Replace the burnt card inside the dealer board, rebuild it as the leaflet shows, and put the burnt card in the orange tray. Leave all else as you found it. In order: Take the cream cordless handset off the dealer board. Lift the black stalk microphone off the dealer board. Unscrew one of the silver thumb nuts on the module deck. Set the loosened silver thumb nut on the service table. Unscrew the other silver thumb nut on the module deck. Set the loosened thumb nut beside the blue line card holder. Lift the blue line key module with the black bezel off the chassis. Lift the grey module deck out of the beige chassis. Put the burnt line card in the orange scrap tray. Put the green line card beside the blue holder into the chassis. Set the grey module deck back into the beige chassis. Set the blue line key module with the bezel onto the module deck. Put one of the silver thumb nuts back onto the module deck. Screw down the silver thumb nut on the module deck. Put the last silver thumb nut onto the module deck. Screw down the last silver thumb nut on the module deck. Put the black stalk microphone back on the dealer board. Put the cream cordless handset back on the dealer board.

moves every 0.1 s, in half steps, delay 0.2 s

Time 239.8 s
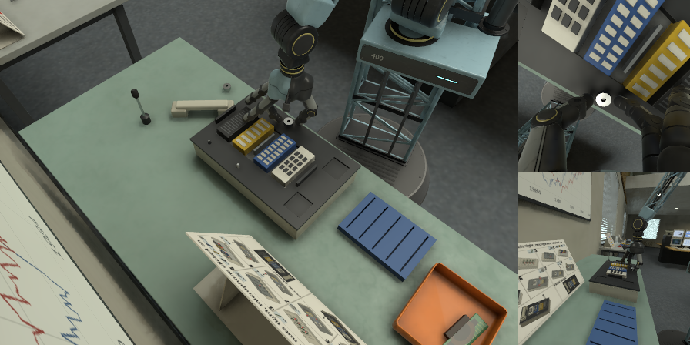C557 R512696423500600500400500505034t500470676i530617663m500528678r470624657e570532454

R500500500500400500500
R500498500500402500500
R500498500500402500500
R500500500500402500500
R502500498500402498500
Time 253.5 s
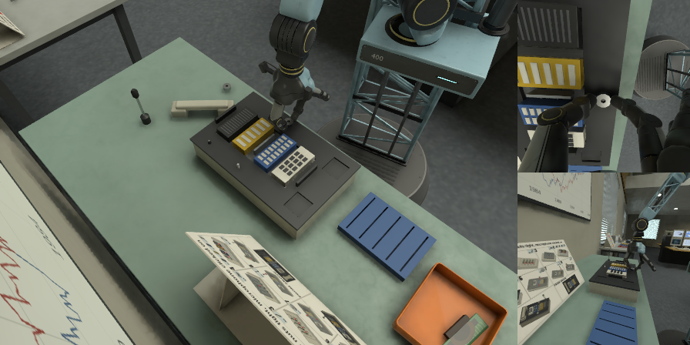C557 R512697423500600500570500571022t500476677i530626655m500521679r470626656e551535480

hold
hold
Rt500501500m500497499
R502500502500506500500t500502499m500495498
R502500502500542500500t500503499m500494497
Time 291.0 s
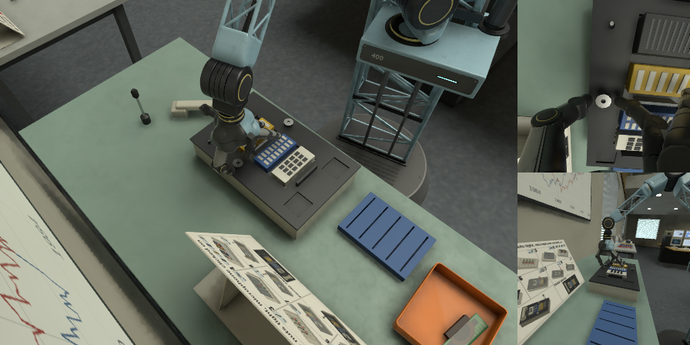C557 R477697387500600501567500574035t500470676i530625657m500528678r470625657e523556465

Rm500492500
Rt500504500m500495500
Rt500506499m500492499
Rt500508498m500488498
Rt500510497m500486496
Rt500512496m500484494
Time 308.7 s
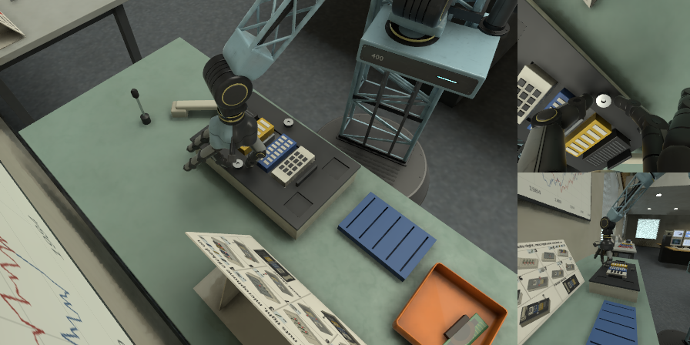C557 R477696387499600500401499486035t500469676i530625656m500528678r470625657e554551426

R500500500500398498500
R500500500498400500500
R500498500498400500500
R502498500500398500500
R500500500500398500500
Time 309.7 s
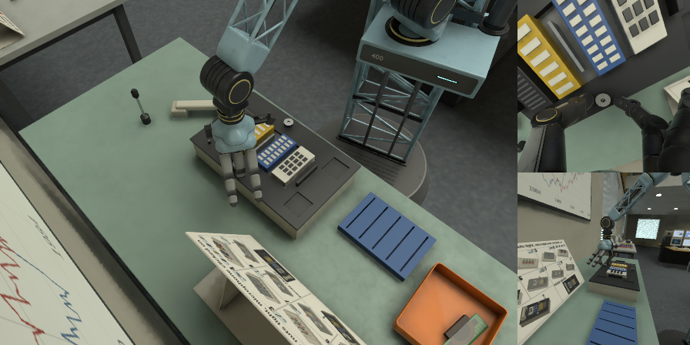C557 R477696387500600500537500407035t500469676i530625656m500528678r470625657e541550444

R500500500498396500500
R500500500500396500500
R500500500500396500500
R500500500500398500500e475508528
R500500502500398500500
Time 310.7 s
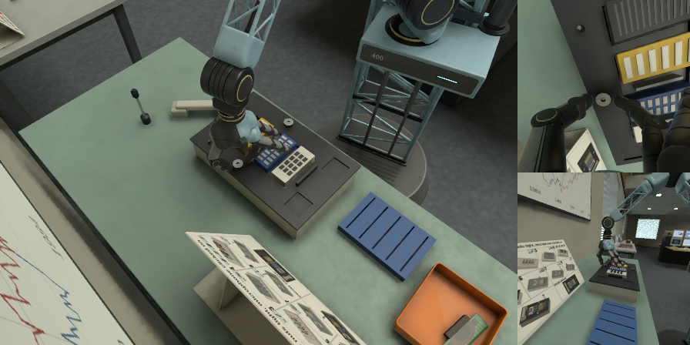C557 R477697387500600501580500560035t500469676i530625656m500528678r470625657e526555462

hold
hold
R500500502
hold
hold
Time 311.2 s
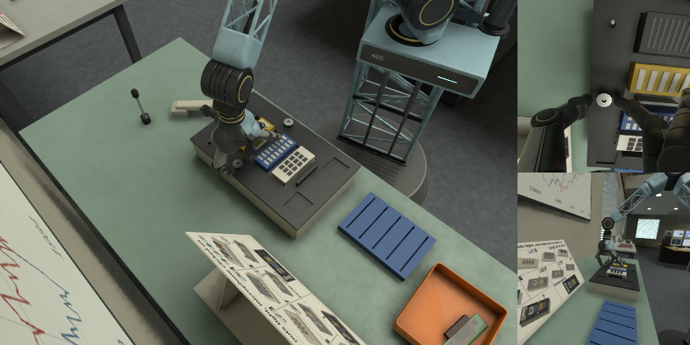C557 R477697387500600501567500574035t500469676i530625656m500528678r470625657e524556463

Rt500508500i500501499m500491500r500501499
hold
Rm500492500
Rm500494500
Rt500504499m500491499
Rt500506499m500488498
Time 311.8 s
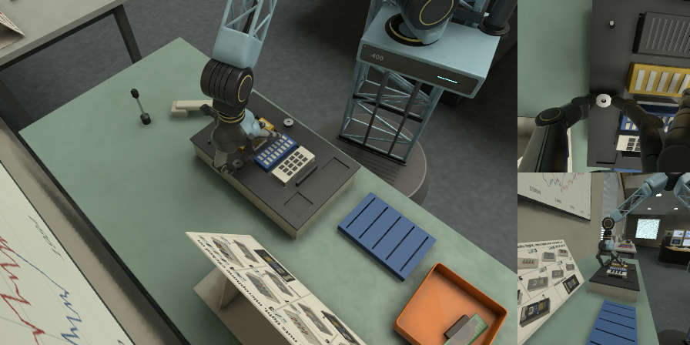C557 R477697387500600501567500574023t500475676i530626656m500522679r470626656e524556463

Rt500508498m500485496
Rt500510497m500483494
Rt500511497m500481493
Rt500512496
hold
hold
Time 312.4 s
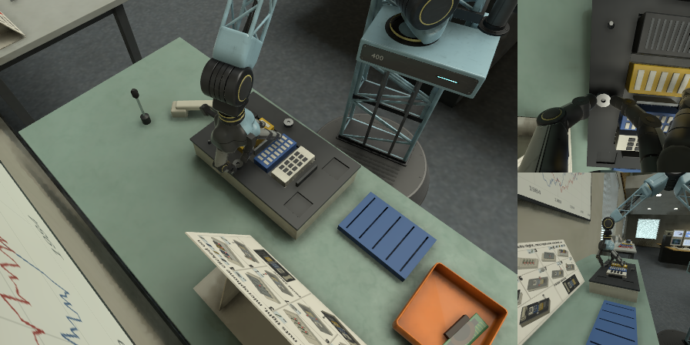C557 R477697387500600501567500574021t500476676i530626656m500521679r470626656e524556464

R500502498500540500500
R500502498500580500500
R500502498500602500500
R500502500500602500500
R500502500500604500500t500502499m500496498
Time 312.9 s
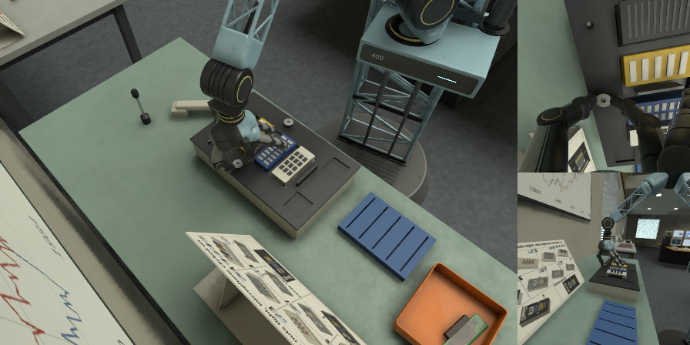C557 R477697387500600501592500538021t500476676i530626656m500521679r470626656e528554459

R500502498500604500500m500495497
R500502498500606500500t500504498m500493496
R500500500500606500500t500506497m500491495
R500500500502606500500t500508497m500489495
R502500500502606498500t500510497m500487495
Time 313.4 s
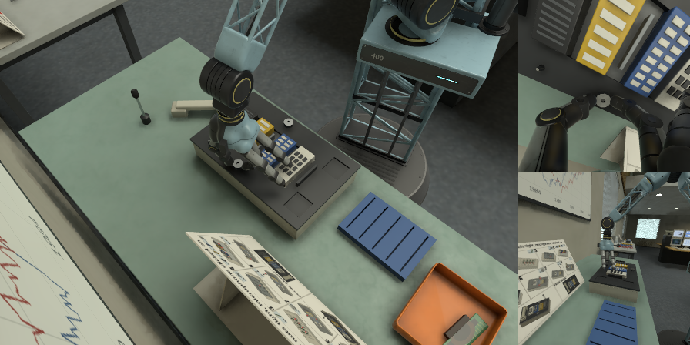C557 R477697387500600500586500449022t500475676i530626656m500521678r470626656e535551450

R502500500500606498500
R502500500500606500500t500502500m500497501
R502500500500606500500t500504500m500496502
R502500498500606500500t500505501m500493502
R500500500500608500500t500508500m500491500
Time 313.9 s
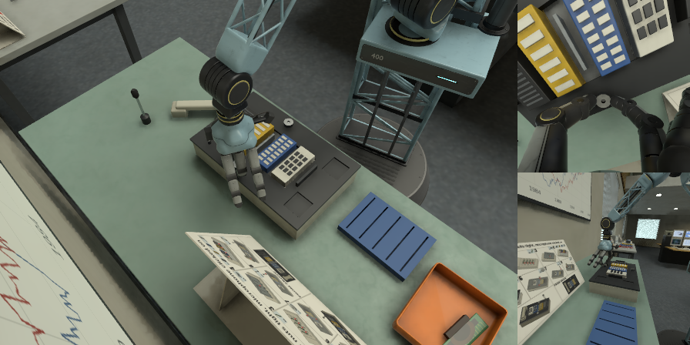C557 R477697387500600500509500400023t500475676i530626656m500521679r470626656e542550441

R500500500502606500500t500510499m500489498
R500502500502606500500t500511497m500488495
R500504500500606500500
R500502498500606500500
R500502498500604500500
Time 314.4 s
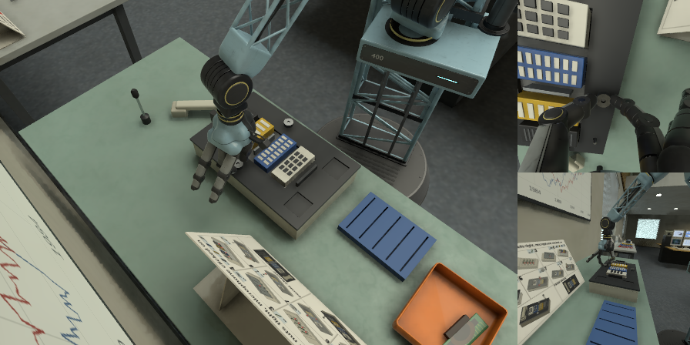C557 R477697387500600500431500427021t500476678i530626656m500521681r470626656e548550434

R500502498500602500500
R500502500500602500500t500501498m500497497
R500502500502602500500t500501496
R500502500502602500500t500502495m500496496
R500500500500602500500t500503495m500493496e534516455
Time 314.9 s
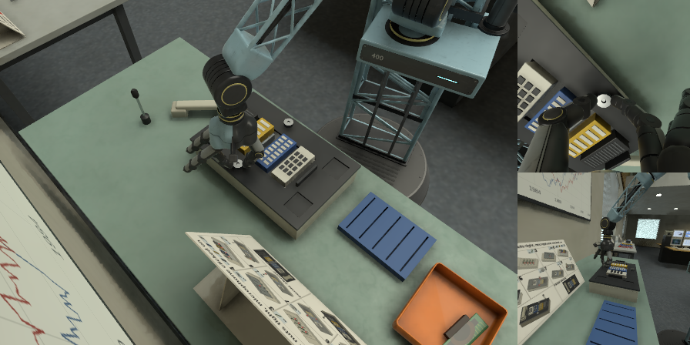C557 R477697387500600500402500519023t500476676i530626656m500522679r470626656e556552423

R500500500500602500500t500505496m500489495
R502500500500602500500t500506499m500487495
R502498500502600500500
R502498500502600500500
R500500500502602500500t500502503m500496501
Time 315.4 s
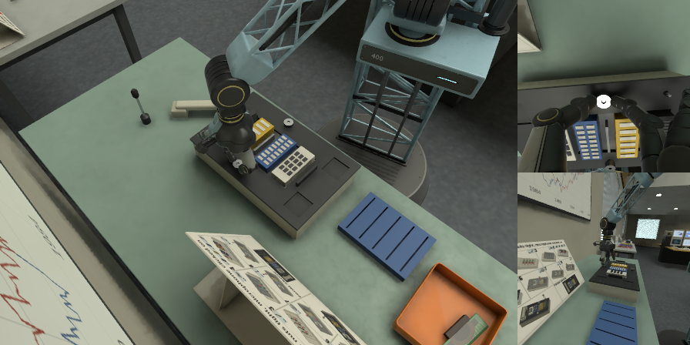C557 R477697387500600500454500589022t500476674i530626656m500521678r470626656e564557412

R502500500500602500500t500503504m500494501
R502500500500602500500t500505504m500491501
R500502500502602500500t500507502m500487499
R500502500502600500500t500508499m500486496
R500504500500598500500t500509495m500485494
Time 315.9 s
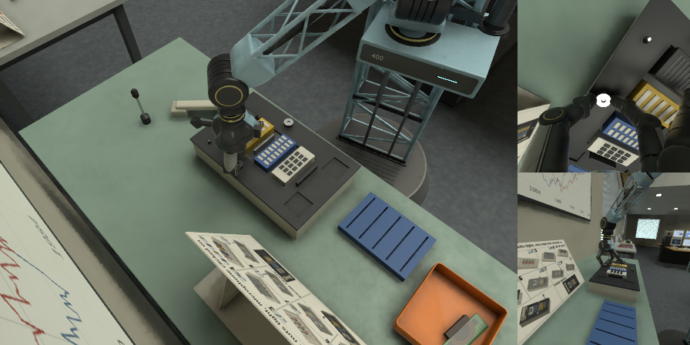C557 R477697387500600500541500591022t500476679i530626656m500521681r470626656e571563402

R500504500500598500500
R497502504502600500500
R497502504502592500500
R500500502500560500500
R500500502500524500500
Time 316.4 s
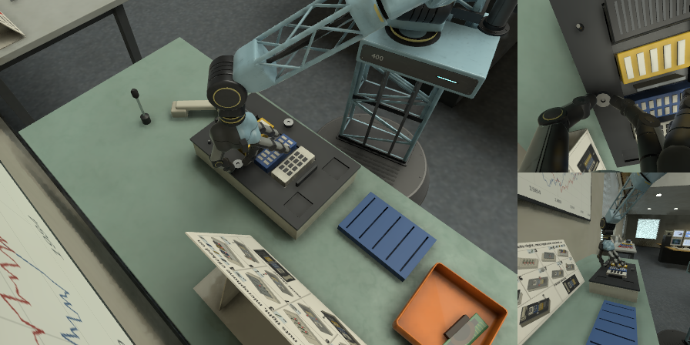C557 R477697387500600500596500528021t500476677i530626656m500520680r470626656e577571393

hold
hold
Rt500501499m500499499
R500498500
Rt500501500m500500501
R500494500t500500501m500499500
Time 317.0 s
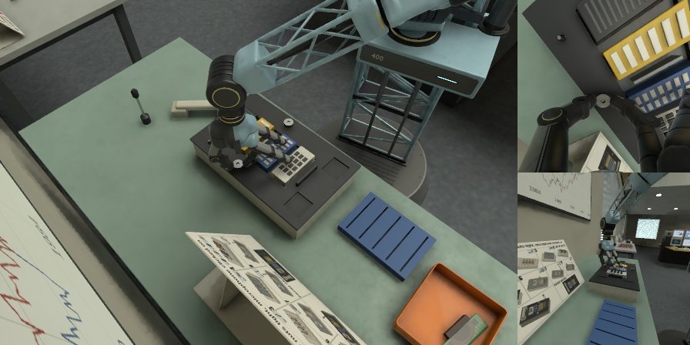C557 R477697387500600500598500518023t500475677i530626656m500521680r470626656e578572392

R500486500t500499500m500500499
R498476502m500501499
R486470512500492500500t500497499m500503499e497492508
R468468523500482500500t500495499m500507499
R442470543502466500500t500493499i500499501m500508499r500499501
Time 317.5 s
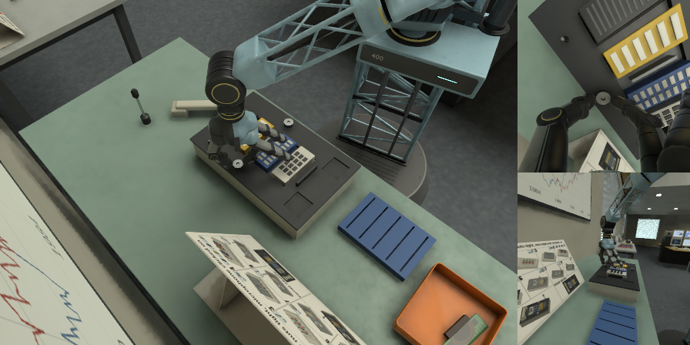C557 R476693388500600500598500520026t500473677i530626656m500523680r470626656e578570393

R421472560502452498500t500492499m500508499
R401476573500442498500t500493499m500507499
R392478580500436498500t500496499
R387480585500432500500
R387480585502432500500m500501500
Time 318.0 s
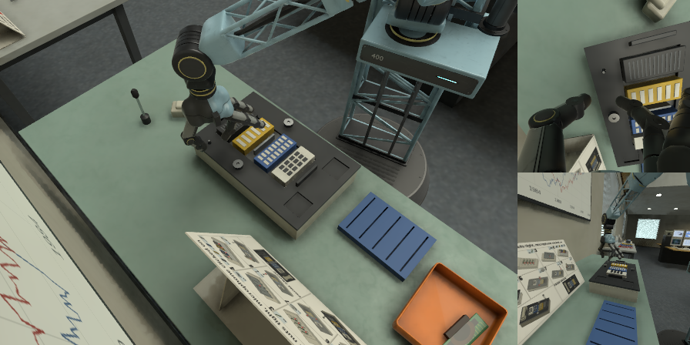C557 R456686403501600502581498559045t500464676i530625656m500533678r470625656e560568402

R385482587502432500500
R387482585500432500500
R387480585500432500500e407522564
R387480585500432500500e411526565
R392484582500434500500e412530567
